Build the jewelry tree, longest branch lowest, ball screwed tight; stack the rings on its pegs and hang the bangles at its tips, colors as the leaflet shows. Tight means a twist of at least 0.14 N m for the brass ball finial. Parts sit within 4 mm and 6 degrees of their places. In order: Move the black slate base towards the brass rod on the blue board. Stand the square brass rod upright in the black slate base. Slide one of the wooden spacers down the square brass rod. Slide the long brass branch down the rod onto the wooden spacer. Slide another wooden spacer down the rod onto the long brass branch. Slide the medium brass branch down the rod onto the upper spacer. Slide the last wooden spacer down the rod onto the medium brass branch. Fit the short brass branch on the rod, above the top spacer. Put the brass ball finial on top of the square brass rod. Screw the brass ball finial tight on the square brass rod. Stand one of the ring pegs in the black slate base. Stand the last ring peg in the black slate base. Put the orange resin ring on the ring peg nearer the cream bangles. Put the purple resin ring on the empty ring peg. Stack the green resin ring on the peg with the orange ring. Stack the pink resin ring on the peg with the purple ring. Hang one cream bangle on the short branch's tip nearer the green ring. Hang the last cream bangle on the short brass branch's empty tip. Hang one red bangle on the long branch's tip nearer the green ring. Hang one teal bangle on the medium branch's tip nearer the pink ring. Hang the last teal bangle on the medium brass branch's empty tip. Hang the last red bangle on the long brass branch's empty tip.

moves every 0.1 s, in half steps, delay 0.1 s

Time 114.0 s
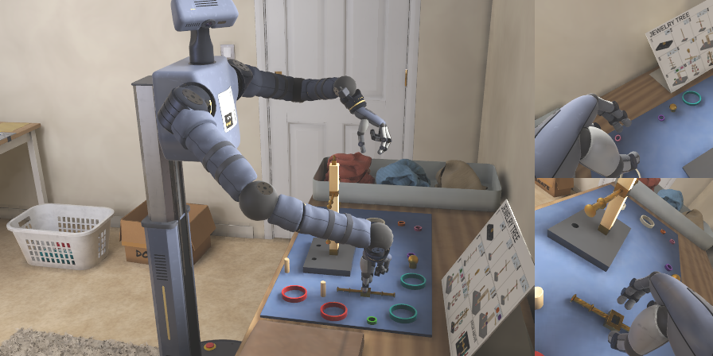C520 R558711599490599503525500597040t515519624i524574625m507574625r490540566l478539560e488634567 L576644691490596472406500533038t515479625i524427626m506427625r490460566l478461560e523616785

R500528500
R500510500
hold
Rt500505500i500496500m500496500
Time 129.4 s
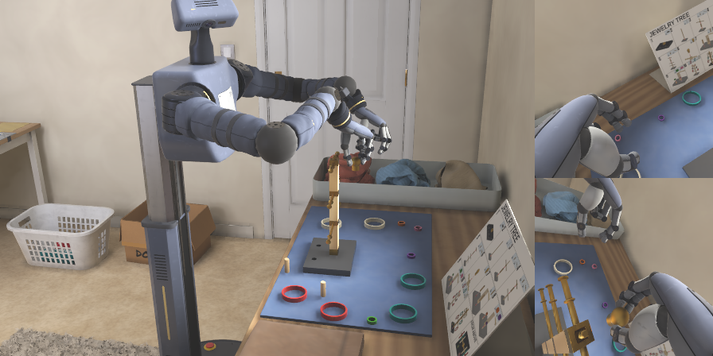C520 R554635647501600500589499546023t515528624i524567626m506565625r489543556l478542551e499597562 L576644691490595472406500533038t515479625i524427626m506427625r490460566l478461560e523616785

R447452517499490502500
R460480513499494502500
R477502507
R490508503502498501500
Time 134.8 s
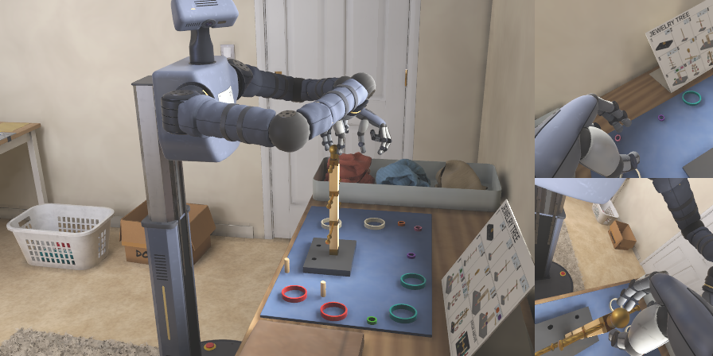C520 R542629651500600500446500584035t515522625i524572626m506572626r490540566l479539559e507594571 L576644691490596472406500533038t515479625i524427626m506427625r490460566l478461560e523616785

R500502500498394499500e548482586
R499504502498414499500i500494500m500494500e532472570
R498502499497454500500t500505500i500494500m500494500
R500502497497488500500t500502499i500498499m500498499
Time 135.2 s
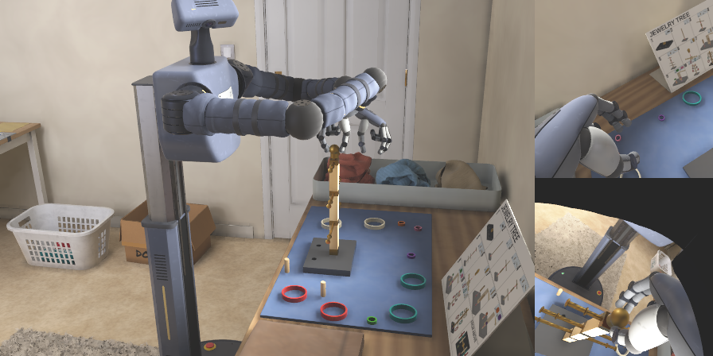C520 R542629652500600501405500531026t515526625i524566626m506566626r490540566l479539559e516592588 L576644691490596472406500533038t515479625i524427626m506427625r490460566l478461560e523616785

R500502497498512499500t500507498i500497499m500497498r500500499
R500504497498538499500t500512497i499496499m500496498r500500497l501501498
R498502499498570499500t501513497i499495499m500495498e473500442
R500502500500592500500r500500497l501501497
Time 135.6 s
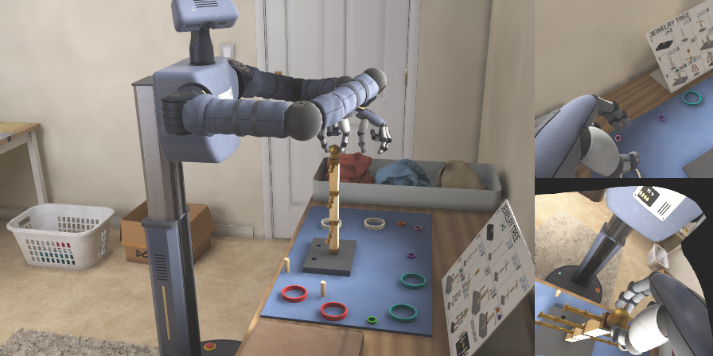C520 R542629651500600499412500548024t514527624i524565626m507566626r490540564l479539558e516592587 L576644691490595472406500533038t515479625i524427626m506427625r490460566l478461560e523616785

R498502499501600498500t502512497i499494498m499493497r500500497e452494418
R500502497501602498500m499493498l500500498
R498502499500600500500r500500497l500500498e446478429
R500500500500598500500
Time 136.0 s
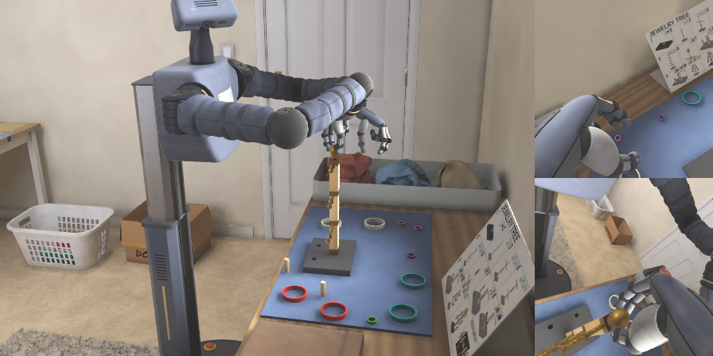C520 R542629651500600499468501595023t514527624i524565625m506565625r490540561l479540555e506591570 L576644691490595472406500533038t515479625i524427626m506427625r490460566l478461560e523616785

R500502500501596498500t503512497r500501497l500501498
R500502500501592498500e459454464
R500500500501586498500r500501498l500501498
R499500502501582498500
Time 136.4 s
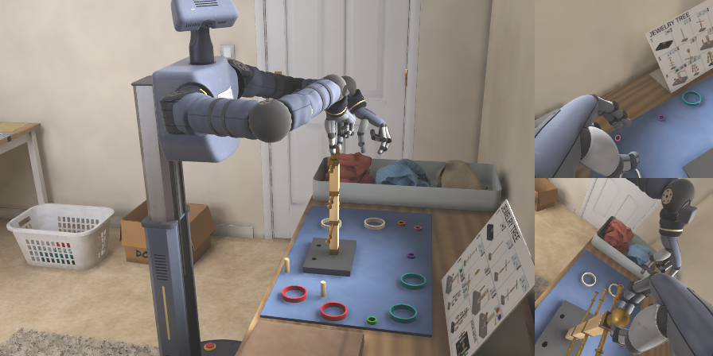C520 R542629651500600499538501593023t515527624i524565625m506565626r490541558l478541553e496584560 L576644691490596472406500533038t515479625i524427626m506427625r490460566l478461560e523616785

R499502502501580498500e492444507
R500502500501578498500t501512497r500501499l500501499
R500500500500580500500e515456526
R499500502500588500500
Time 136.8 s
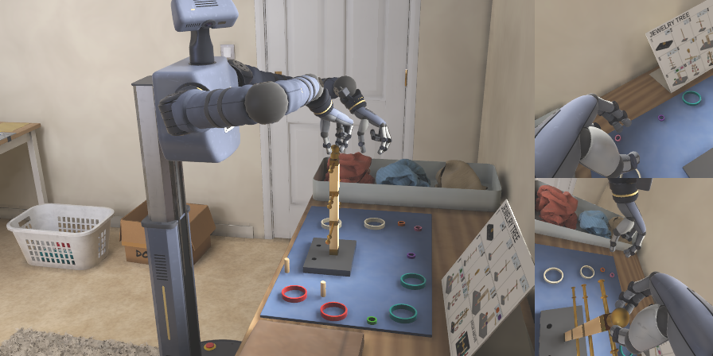C520 R541629651500600500584500555023t515527624i524565625m506565626r490541557l478542552e495574560 L576644691490596472406500533038t515479625i524427626m506427625r490460566l478461560e523616785

R500502503500596500500r499501499
R502502501500602500500e550460580
R500500500500602500500
R499500502500602500500
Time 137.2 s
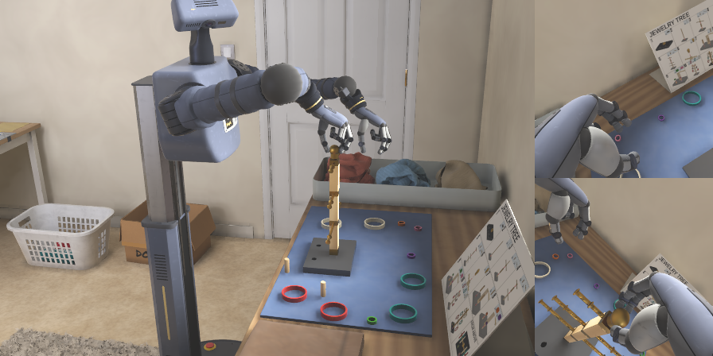C520 R542629651500600500599500485023t515527624i524565625m506565626r490542556l478542551e503567573 L576644691490596472406500533038t515479625i524427626m506427625r490460566l478461560e523616785

R499500502497592500500t501509498i499496499m500496498e537482583
R500502500497552500500t500502500i500499500m500499500
Rt500499500i500501500m500501500
Rt501498500i500502500m500502500
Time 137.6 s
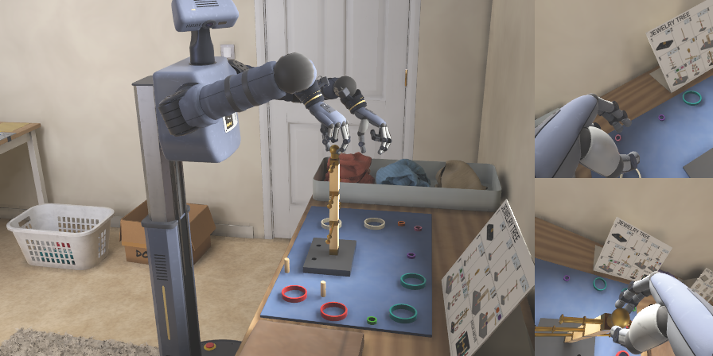C520 R542629651501600500579499438025t514526625i524566626m506566626r490542556l478542551e511564589 L576644692490595472406500533038t515479625i524427626m506427625r490460566l478461560e523616785

R497502498t501497500i500504500m500503500
Rt501496500i500505500m500505500r500500501
Rr501498503l500499501
Rt500498500r500498506l501497504
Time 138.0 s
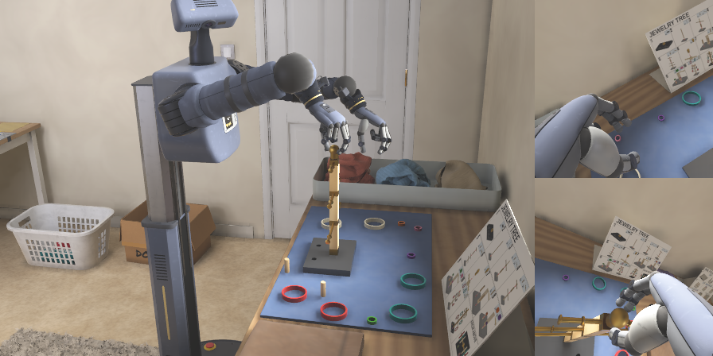C520 R542629651500600500579500438033t515523625i524570626m506570626r490542556l478542551e511564589 L576644691490596472406500533038t515479625i524427626m506427625r490460566l478461560e523616785

R500502500500490500500m500501499r500499504l501498506
R498502499502450501500r500500503
R498502499502412501500r500500502l500500503e460506420
R498502496500396500500r500500502l500500502
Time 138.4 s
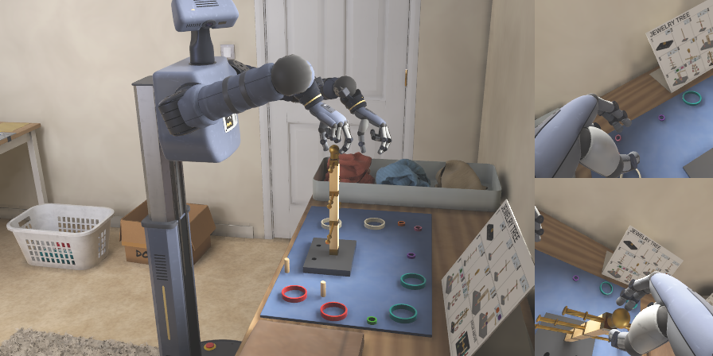C520 R542629652500600500592500460035t515521625i524571625m506572625r490541562l479540557e509564585 L576644692490595472406500533038t515479625i524427626m506427625r490460566l478461560e523616785

R498502496500394500500r500500502
R500502500500398500500r500500502l500500501e446526419
R502502501501404498500r500500502e449510439
R502502501503412500500r500500502l501500501
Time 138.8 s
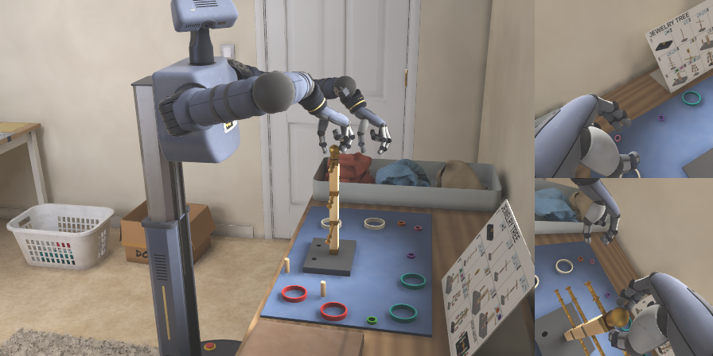C520 R541629651499600499596501528035t515521625i524571625m506572625r490540564l478540559e499569567 L576644691490596472406500533038t515479625i524427626m506427625r490460566l478461560e523616785

R500500500503418500500
R500502500502422501500
R501502498502424501500e500522493
R501502498502424501500
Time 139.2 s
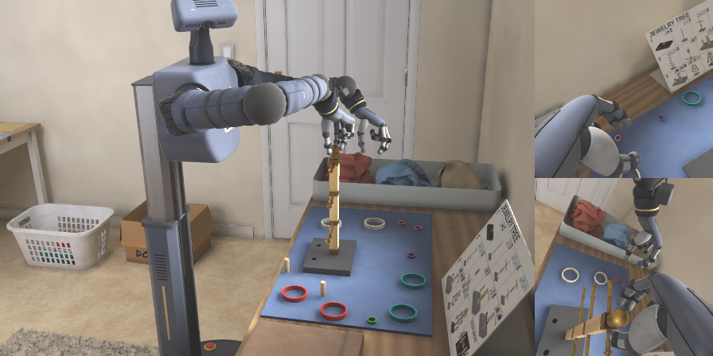C520 R541629651499600499555501583035t515521625i524571625m506572625r490540566l479539560e494574560 L576644691490596472406500533038t515479625i524427626m506427625r490460566l478461560e523616785

R502502501501420498500
R499504502500410500500e537542528
R500502500500402500500
R502502501500396500500
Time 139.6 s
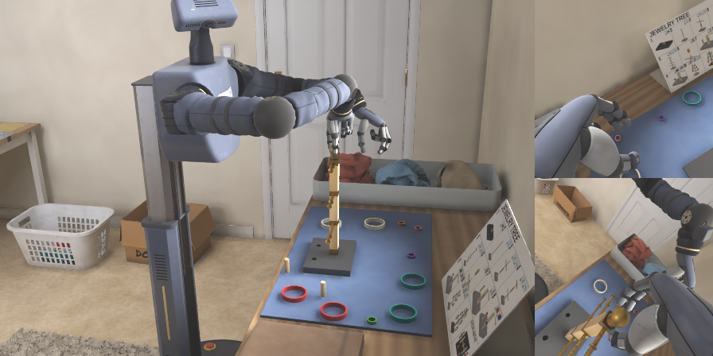C520 R541629651500600499494501600035t515521625i524571625m506572625r490540566l479540560e499583562 L576644691490596472406500533038t515479625i524427626m506427625r490460566l478461560e523616785

R502504501500394500500e559516575
R499502502500392500500
R499502502497392500500t500506500i500495500m500496500e552500590
R500502500497392500500e546488592
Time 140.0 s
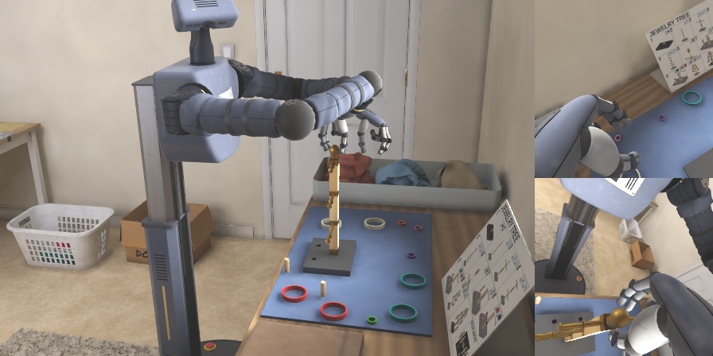C520 R542629651500600501424499565035t515521625i524571625m506572625r490540566l479540560e510588577 L576644691490596472406500533038t515479625i524427626m506427625r490460566l478461560e523616785

R500502500498402499500i500494500m500496500e534474581
R500502500498440499500t500505500i500494500m500496500
Rt500500499i500494500m500496500
R498504496496506499500i500499499m500495500
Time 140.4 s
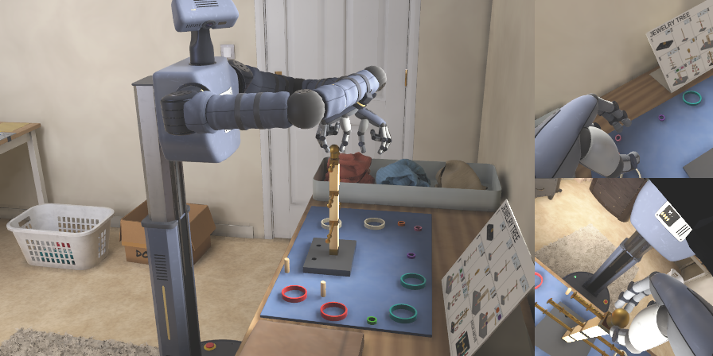C520 R542629652500600501401499514025t515526625i524566626m506567625r490540566l479540560e517586592 L576644691490595472406500533038t515479625i524427626m506427625r490460566l478461560e523616785

R498504496497528500500t500506499i499497499m500500499
R500504497498564499500t501512498i499497499m500500499r500500498l500500498e479498449
R501502498498594499500t501514497i499496499m500499499r500500497
R501502498500606500500t502510498m500496499l500500497e454494412
